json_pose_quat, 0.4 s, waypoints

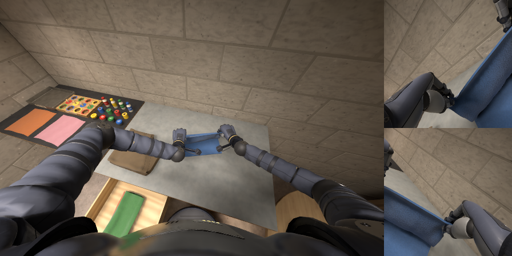R 591 -175 963, 46 14 -88, 86 19 48, 0, tips 17 42 125, 22 53 126, 5 49 125, -13 47 122, -28 48 109. L 571 59 952, 47 7 -88, -88 8 -46, 0, tips 16 -38 125, 21 -51 126, 3 -50 125, -13 -47 121, -28 -49 109. Base. Head 0 53. Camera 125 0 1626, 61 0 -80, 0 -100 0
{"right": {"position": [0.591, -0.175, 0.963], "rotation": [0.140, 0.602, 0.760, 0.204], "gripper": 0.000, "thumb": [0.017, 0.042, 0.125], "index": [0.022, 0.053, 0.126], "middle": [0.005, 0.049, 0.125], "ring": [-0.013, 0.047, 0.122], "little": [-0.028, 0.048, 0.109]}, "left": {"position": [0.571, 0.059, 0.952], "rotation": [0.200, -0.664, 0.707, -0.138], "gripper": 0.000, "thumb": [0.016, -0.038, 0.125], "index": [0.021, -0.051, 0.126], "middle": [0.003, -0.050, 0.125], "ring": [-0.013, -0.047, 0.121], "little": [-0.028, -0.049, 0.109]}, "base": [0.000, 0.000, 0.000], "head": [0.000, 0.919]}

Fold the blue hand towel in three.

{"right": {"position": [0.551, -0.180, 0.932], "rotation": [0.140, 0.602, 0.758, 0.209], "thumb": [0.020, 0.079, 0.106], "index": [0.019, 0.031, 0.116], "middle": [0.005, 0.040, 0.120]}, "left": {"position": [0.533, 0.054, 0.920], "rotation": [0.203, -0.663, 0.706, -0.141], "thumb": [0.020, -0.075, 0.107], "index": [0.019, -0.028, 0.115], "middle": [0.005, -0.040, 0.120], "ring": [-0.012, -0.047, 0.122]}, "head": [-0.001, 0.919]}
